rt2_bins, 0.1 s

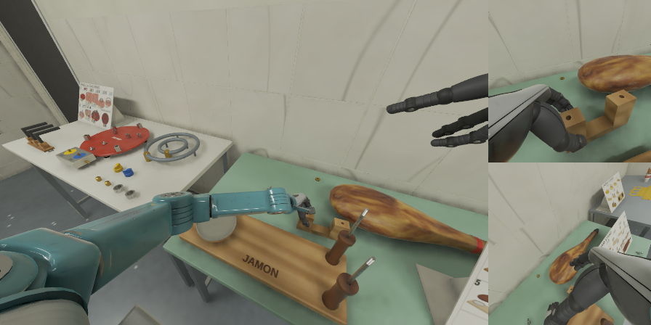R 523 -118 496, 50 55 -67, 36 -83 -42, 96, tips 15 -12 123, 21 106 124, 4 106 125. L 591 -14 73, 5 -53 -85, -100 -10 0, 50, tips 15 -14 124, 21 -79 125, 5 -79 125. Base. Head 26 37. Camera 147 38 616, 72 35 -60, 43 -90 0

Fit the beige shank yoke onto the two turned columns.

0 128 128 128 128 128 128 0 128 128 128 128 128 128 128 128 128 128 128 128 128 128 128 132 128 126 128 128 131 128 128 130 128 128 128 128 128 128
